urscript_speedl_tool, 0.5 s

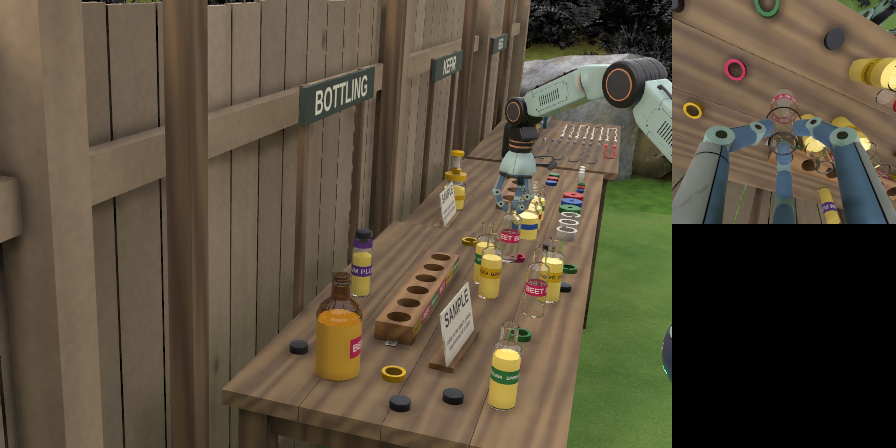R 490 555 2009, 0 100 0, -45 0 -89, 24, tips 0 -21 146, 17 10 145, -17 10 145. Base. Camera 743, 1 30 96, 100 -4 0

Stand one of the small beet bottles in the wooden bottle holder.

speedl(in_tool([0.000, 0.000, -0.001, 0.00, 0.00, 0.00]), a=5)
rq_move(238)
set_thumb([0.000, 0.000, -0.002])
set_index([0.002, -0.002, -0.002])
set_middle([0.000, 0.000, 0.000])
set_base([0.020, -0.012, 0.001])
